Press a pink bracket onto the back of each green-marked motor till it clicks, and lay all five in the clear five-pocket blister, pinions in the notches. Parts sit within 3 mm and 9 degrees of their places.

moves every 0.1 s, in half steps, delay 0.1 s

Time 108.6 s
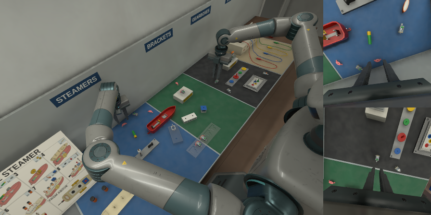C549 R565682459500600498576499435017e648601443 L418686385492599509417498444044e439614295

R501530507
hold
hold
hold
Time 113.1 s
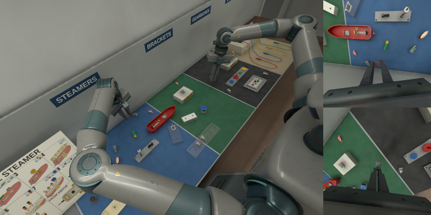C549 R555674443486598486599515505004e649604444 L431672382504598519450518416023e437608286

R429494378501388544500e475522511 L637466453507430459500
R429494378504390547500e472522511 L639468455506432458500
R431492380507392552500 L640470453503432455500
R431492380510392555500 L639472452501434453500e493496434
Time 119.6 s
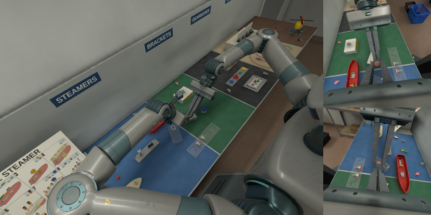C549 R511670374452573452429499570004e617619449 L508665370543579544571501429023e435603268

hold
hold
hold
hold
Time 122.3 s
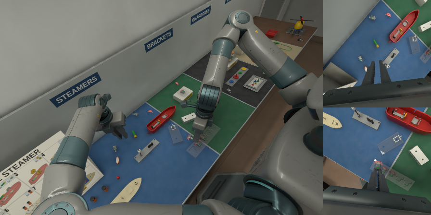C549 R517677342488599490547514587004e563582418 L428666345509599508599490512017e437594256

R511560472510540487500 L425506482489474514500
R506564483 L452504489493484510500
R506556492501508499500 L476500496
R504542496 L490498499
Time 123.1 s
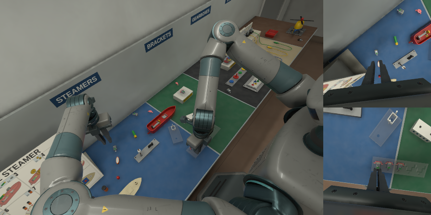C549 R518692336498600500571502571004e547584405 L412667341500600500595500531017e437593260

hold
hold
hold
R501498501 L504496501
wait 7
R504506501497500494500
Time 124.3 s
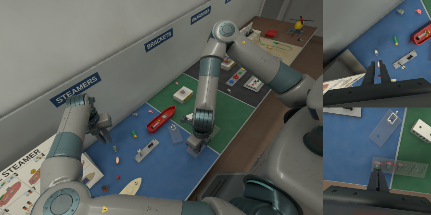C549 R518692336498600500571502571004e548584405 L412667341500600500595500531017e437593260

R506512500494500492500
R506520500491500489500
R504522501493498490500
R503520500
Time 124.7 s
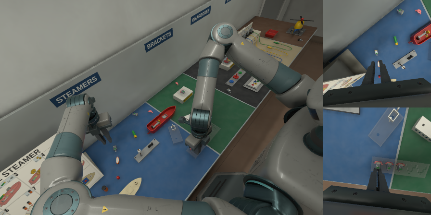C549 R519694336502600497571501571004e547587407 L412667341500600500595500531017e437593260

R503514500
hold
R503502500500500500512
R503500500
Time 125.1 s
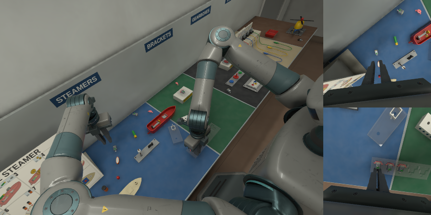C549 R519696336504600495570500571004e546590408 L412667341500600500595500531017e437593260

hold
hold
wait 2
R503482500 L504502501
R501464501499498501500 L504510501
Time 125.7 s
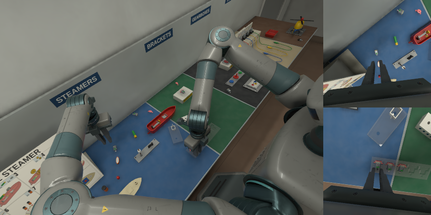C549 R519696336505600495570500571016e546591408 L412667341500600500595500531017e437593260

R496432507499490501500 L504524501
R487408518499476501527 L503536500
R465396544499452504500 L503550500
R441404571499430504500 L503560500
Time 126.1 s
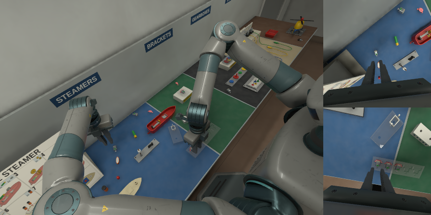C549 R517686337504600495565501576039e550586409 L412671342500600500595500531017e437594260

R417432598499412507500 L503564500
R401460616500404506500e523546545 L503560500e493524510
R391482626500400506500e510558538 L503550500
R388494632500398506500e500562528 L503538500
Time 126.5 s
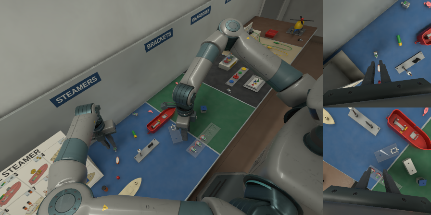C549 R504675353503600496523503597043e556588417 L412682342500600500595500531017e436599261

R387498633501398507500 L503526500
R387500633501398507500 L503516497
R388500632501400507500
R388502629501402507500 L504502499
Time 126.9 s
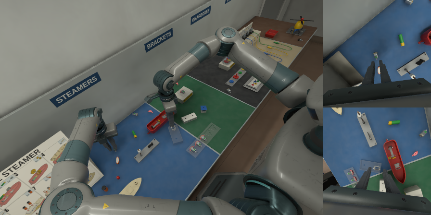C549 R485675374503600497468504595043e556598421 L412686342500600500595500531017e435601261

R391502626501404507500
R394504623503406506500
R401512613503410506500
R412522602503418506500
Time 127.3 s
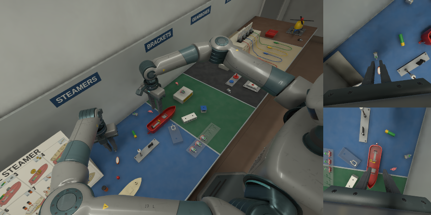C549 R468675394502600497424503565043e550606418 L412687342500600500595500531017e435601261

R431540578503434506500
R452554557504452504500
R472556531504470504500
R487548516504484504500
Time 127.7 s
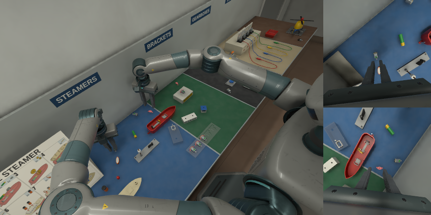C549 R457681406501600498406502535043e542613412 L412687342500600500595500531017e435601261

R496530504503492503500
hold
R501504499
hold
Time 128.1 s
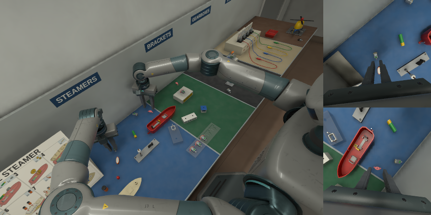C549 R455686408500600499405500530043e541617411 L413687342500600500595500531017e435601261

hold
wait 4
R506496500
hold
hold
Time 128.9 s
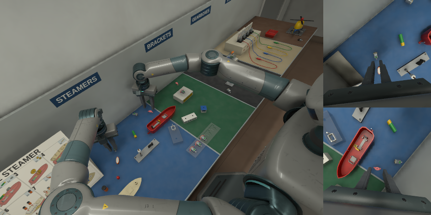C549 R455687407500600499405500530043e541617411 L412687342500600500595500531017e435601261

hold
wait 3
R501508501500502500500 L501508499500498500500
R503518503500504500500 L501520499500494500500
R501534504500506500500 L500536497499492499500
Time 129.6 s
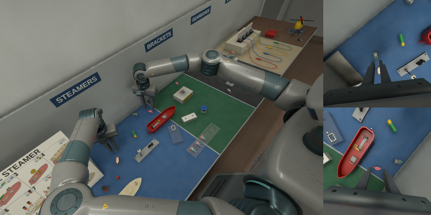C549 R455687408500600499405500530043e541617411 L412687342500600500595500531017e435601261

R501544504500508500500 L501546499499490499500
R501546504 L501544499
R503542503 L503534500
R504530501 L501522501
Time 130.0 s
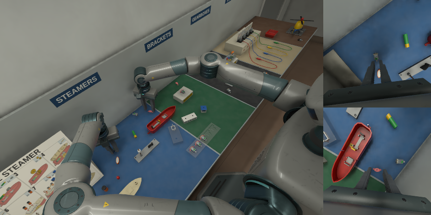C549 R455694408500600499406500534043e541621411 L412694341501600499593499536017e434604262

R504520501 L500514503
R503510500501500501500
hold
hold
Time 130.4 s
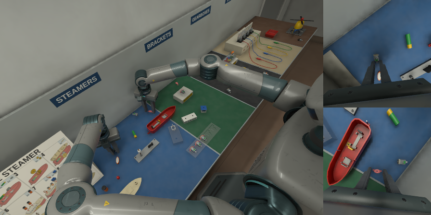C549 R455698409500600500406500534043e541623411 L412697342501600499593500536017e434606263

L503498500
hold
R503496500500500500460 L503498500501500501483
R503496500500500500460
R504500499500500500477
